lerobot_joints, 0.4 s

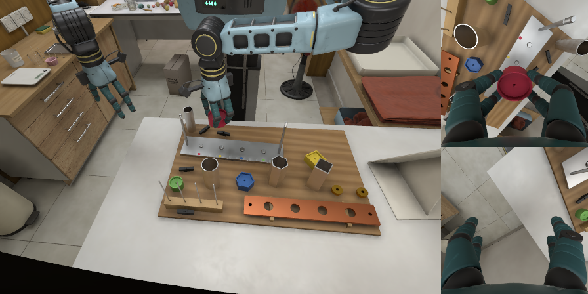R joints 72 91 -85 133 82 -81 -17, 336 -330 193, 0 0 -100, 50 87 0, 112, tips 19 -66 131, 19 66 131, -19 66 131, -19 -66 131. L joints 84 18 -97 111 -98 85 -53, 346 -6 180, -1 2 -100, -84 -54 0, 36, tips 19 26 131, 19 -26 131, -19 -26 131, -19 27 131. Torso joints 784. Base. Camera 816 97 608, -63 -14 -76, -16 99 -4
{"right_j1.pos": 72.4, "right_j2.pos": 90.6, "right_j3.pos": -84.8, "right_j4.pos": 132.7, "right_j5.pos": 81.6, "right_j6.pos": -81.1, "right_j7.pos": -17.4, "right_grip.pos": 100, "right_thumb_x.pos": 18.6, "right_thumb_y.pos": -66.0, "right_thumb_z.pos": 131.1, "right_index_x.pos": 18.6, "right_index_y.pos": 66.0, "right_index_z.pos": 131.1, "right_middle_x.pos": -18.6, "right_middle_y.pos": 66.0, "right_middle_z.pos": 131.1, "right_ring_x.pos": -18.6, "right_ring_y.pos": -66.0, "right_ring_z.pos": 131.1, "left_j1.pos": 83.7, "left_j2.pos": 18.1, "left_j3.pos": -97.2, "left_j4.pos": 111.0, "left_j5.pos": -98.4, "left_j6.pos": 84.6, "left_j7.pos": -53.3, "left_grip.pos": 33, "left_thumb_x.pos": 18.7, "left_thumb_y.pos": 26.4, "left_thumb_z.pos": 130.6, "left_index_x.pos": 18.6, "left_index_y.pos": -26.3, "left_index_z.pos": 130.9, "left_middle_x.pos": -18.6, "left_middle_y.pos": -25.8, "left_middle_z.pos": 130.9, "left_ring_x.pos": -18.6, "left_ring_y.pos": 26.9, "left_ring_z.pos": 130.8, "t1.pos": 784.3, "forward.pos": 0.0, "left.pos": 0.0, "turn_left.pos": 0.0}

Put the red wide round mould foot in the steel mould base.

{"right_j1.pos": 72.4, "right_j2.pos": 90.5, "right_j3.pos": -84.7, "right_j4.pos": 132.7, "right_j5.pos": 81.6, "right_j6.pos": -81.1, "right_j7.pos": -17.3, "right_grip.pos": 100, "right_thumb_x.pos": 18.6, "right_thumb_y.pos": -65.8, "right_thumb_z.pos": 131.2, "right_index_x.pos": 18.6, "right_index_y.pos": 65.7, "right_index_z.pos": 131.2, "right_middle_x.pos": -18.6, "right_middle_y.pos": 65.7, "right_middle_z.pos": 131.2, "right_ring_x.pos": -18.6, "right_ring_y.pos": -65.7, "right_ring_z.pos": 131.2, "left_j1.pos": 76.0, "left_j2.pos": 4.0, "left_j3.pos": -103.4, "left_j4.pos": 96.9, "left_j5.pos": -106.0, "left_j6.pos": 77.9, "left_j7.pos": -52.8, "left_grip.pos": 19, "left_thumb_x.pos": 19.0, "left_thumb_y.pos": 14.5, "left_thumb_z.pos": 127.6, "left_index_x.pos": 18.6, "left_index_y.pos": -6.4, "left_index_z.pos": 124.9, "left_middle_x.pos": -18.6, "left_middle_y.pos": -7.0, "left_middle_z.pos": 125.0, "left_ring_x.pos": -18.6, "left_ring_y.pos": 7.1, "left_ring_z.pos": 124.8, "t1.pos": 784.3, "forward.pos": -0.1, "left.pos": 0.1, "turn_left.pos": 0.0}
